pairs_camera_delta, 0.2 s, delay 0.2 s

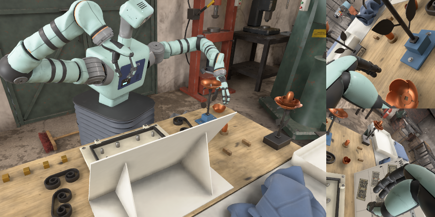R -123 -110 730, -1 88 47, 99 8 -14, 18, tips 13 24 104, 18 54 106, 3 55 105. L 295 -52 1172, -1 88 47, -33 -44 83, 81, tips 13 8 104, 18 -87 105, 3 -87 105. Base. Camera 576, 1 -88 -47

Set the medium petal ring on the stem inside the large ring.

R: position x=+0 y=+0 z=+0 grip=+1 thumb thumb_x=+0 thumb_y=+0 thumb_z=+0 middle middle_x=+0 middle_y=-1 middle_z=+1 | L: position x=-1 y=+30 z=+17 rotation rx=+0.0 ry=+9.2 rz=+4.9 thumb thumb_x=+0 thumb_y=+0 thumb_z=+0 index index_x=+0 index_y=+1 index_z=+0 middle middle_x=+0 middle_y=+0 middle_z=+0 | base forward=+0 left=+0 turn_left=+0.0
